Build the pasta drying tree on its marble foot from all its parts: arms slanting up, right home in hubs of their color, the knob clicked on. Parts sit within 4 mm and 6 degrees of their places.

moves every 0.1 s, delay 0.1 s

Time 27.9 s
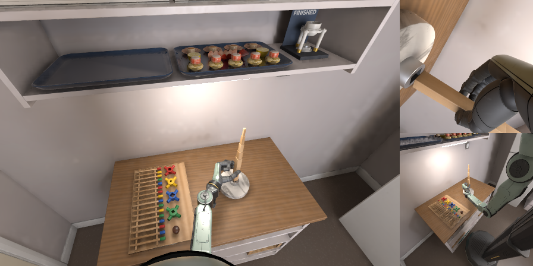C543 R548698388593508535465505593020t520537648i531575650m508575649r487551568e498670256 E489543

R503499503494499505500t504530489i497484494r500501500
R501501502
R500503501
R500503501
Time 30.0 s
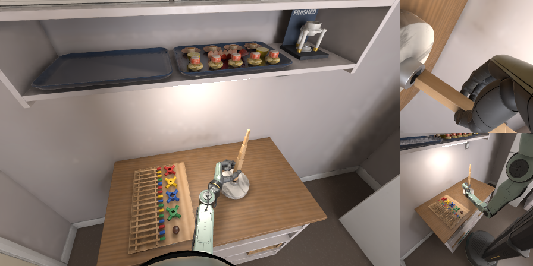C543 R549699388593510537463503593020t520536648i530575649m507575649r487552567e498670255 E489543

R500499500t502530489
R498499500499500497500
R494500500497500490500
R491502501495500487500
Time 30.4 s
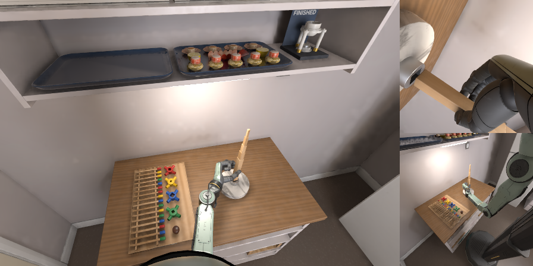C543 R548698388593506536463505593020t520536648i530575649m507575649r487552567e498670256 E489543

R494504500497501492500
R498504500
R499503501
R498501502
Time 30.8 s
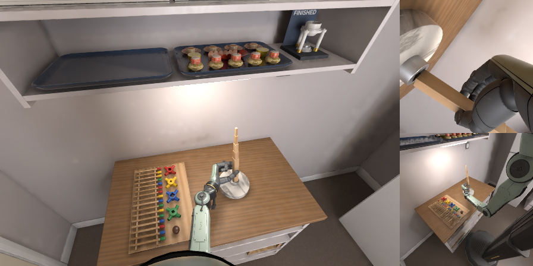C543 R546699388593498536465513593020t520536648i530575649m507575649r487552567e498670257 E489543

R497501501499500500500
hold
R501501499501500502500
R504502498502500504500
